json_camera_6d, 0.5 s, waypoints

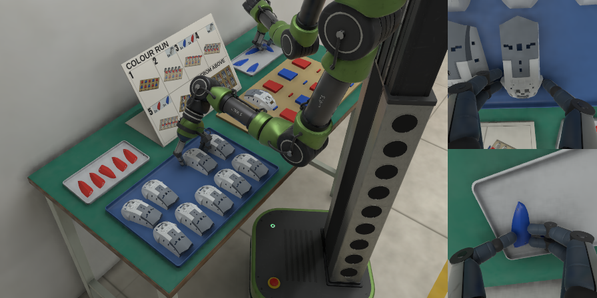R 180 -436 1930, 3 69 72, -77 48 -43, 16, tips 0 -17 129, 12 16 130, -12 16 130. L -98 20 1447, 3 72 69, -74 48 -47, 67, tips 0 43 146, 12 -41 146, -12 -42 146. Base. Camera 1050, 0 -71 -70
{"right": {"position": [0.180, -0.436, 1.930], "rotation": [0.643, 0.542, -0.541, -0.766, 0.481, -0.428], "gripper": 0.016, "thumb": [0.000, -0.017, 0.129], "index": [0.012, 0.016, 0.130], "middle": [-0.012, 0.016, 0.130]}, "left": {"position": [-0.098, 0.020, 1.447], "rotation": [0.675, 0.494, -0.548, -0.737, 0.482, -0.474], "gripper": 0.067, "thumb": [0.000, 0.043, 0.146], "index": [0.012, -0.041, 0.146], "middle": [-0.012, -0.042, 0.146]}, "base": [0.000, 0.000, 0.000]}

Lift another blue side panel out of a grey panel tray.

{"right": {"position": [0.177, -0.420, 1.911], "rotation": [0.436, 0.632, -0.641, -0.899, 0.333, -0.283], "gripper": 0.014, "thumb": [0.000, -0.016, 0.129], "index": [0.012, 0.016, 0.130], "middle": [-0.012, 0.015, 0.130]}, "left": {"position": [-0.098, 0.020, 1.447], "rotation": [0.670, 0.496, -0.553, -0.742, 0.478, -0.470], "gripper": 0.068, "thumb": [0.000, 0.042, 0.146], "index": [0.012, -0.042, 0.146], "middle": [-0.012, -0.041, 0.146]}, "base": [0.000, 0.000, 0.000]}
